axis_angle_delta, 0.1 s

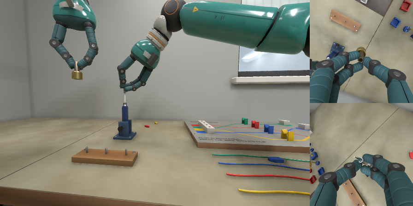R 550 149 156, 19 65 -74, 75 -58 -32, 0, tips 0 -7 145, 12 10 147, -12 5 145. L 459 239 205, -1 0 -100, -40 92 1, 0, tips 0 10 145, 12 -11 146, -12 -3 145. Base. Camera 188 11 122, 99 12 -6, 12 -99 0

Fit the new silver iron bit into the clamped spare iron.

right position: 0.0 0.0 -0.4; rotation: 0.05 0.96 0.28 0.1; gripper: 0.0; thumb: 0.0 0.5 -0.2; index: 0.0 -0.7 -0.3; middle: 0.0 -0.1 -0.1
left position: 0.0 0.0 0.0; thumb: 0.0 -0.4 -0.2; index: 0.0 0.7 -0.3; middle: 0.0 0.0 0.0
base: 0.0 0.0 0.0
